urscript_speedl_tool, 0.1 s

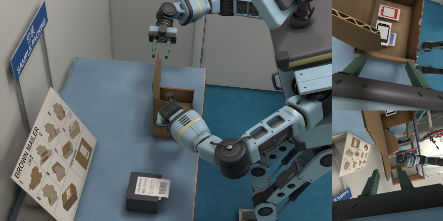R 12 1183 1565, -10 31 -94, 99 -2 -11, 40. L 67 1355 1336, 5 85 52, 99 1 -12, 90. Base. Camera 1435, 2 69 72, 100 -3 0

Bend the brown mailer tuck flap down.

speedl(in_tool([0.006, -0.001, 0.045, 0.00, 0.00, 0.00]), a=5) # right
rq_move(162) # right
speedl(in_tool([0.000, 0.000, 0.000, 0.00, 0.00, 0.00]), a=5) # left
rq_move(46) # left
set_base([0.000, 0.000, 0.00])
